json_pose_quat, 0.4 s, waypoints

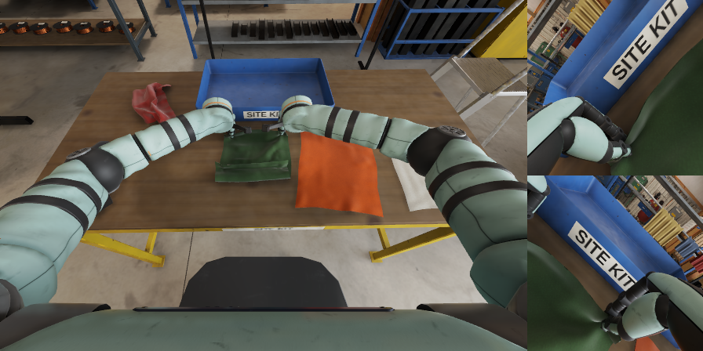R 590 -61 38, 5 5 -100, 100 1 5, 0, tips 12 35 104, 18 40 105, 3 39 105. L 602 114 14, 2 4 -100, -100 -1 -2, 0, tips 13 -32 106, 18 -42 106, 3 -38 106. Base. Head 0 55. Camera 100 0 557, 52 0 -86, 0 -100 0
{"right": {"position": [0.590, -0.061, 0.038], "rotation": [0.001, -0.703, -0.710, -0.037], "gripper": 0.000, "thumb": [0.012, 0.035, 0.104], "index": [0.018, 0.040, 0.105], "middle": [0.003, 0.039, 0.105]}, "left": {"position": [0.602, 0.114, 0.014], "rotation": [0.019, -0.712, 0.702, 0.007], "gripper": 0.000, "thumb": [0.013, -0.032, 0.106], "index": [0.018, -0.042, 0.106], "middle": [0.003, -0.038, 0.106]}, "base": [0.000, 0.000, 0.000], "head": [0.000, 0.959]}

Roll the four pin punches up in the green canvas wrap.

{"right": {"thumb": [0.017, 0.065, 0.087], "index": [0.015, 0.020, 0.093], "middle": [0.005, 0.028, 0.099]}, "left": {"position": [0.597, 0.114, 0.013], "rotation": [0.017, -0.709, 0.705, 0.005], "thumb": [0.017, -0.067, 0.087], "index": [0.015, -0.021, 0.095], "middle": [0.005, -0.027, 0.099]}}
